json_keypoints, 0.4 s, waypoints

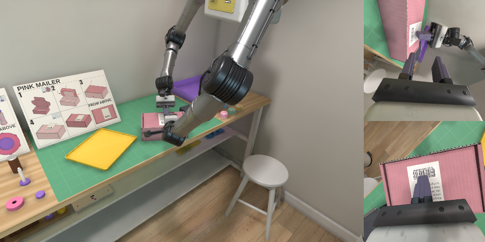R 284 -88 100, 12 60 -79, 98 -20 0, 0. L 311 62 158, -19 -95 -26, -4 -25 97, 40. Base. Camera 557 866 664, -30 -80 -51, -94 34 3
{"right": {"points": [268.8, -160.0, 194.9, 273.8, -85.7, 100.3, 293.4, -89.7, 100.3]}, "left": {"points": [333.8, 175.8, 189.1, 310.1, 54.4, 187.2, 312.7, 69.5, 129.5]}, "base": [0.0, 0.0, 0.000]}

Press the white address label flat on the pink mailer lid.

{"right": {"points": [273.5, -134.1, 202.4, 278.4, -60.0, 107.6, 298.1, -64.0, 107.7]}, "left": {"points": [334.2, 176.1, 189.0, 310.5, 54.8, 187.0, 313.1, 69.9, 129.3]}}
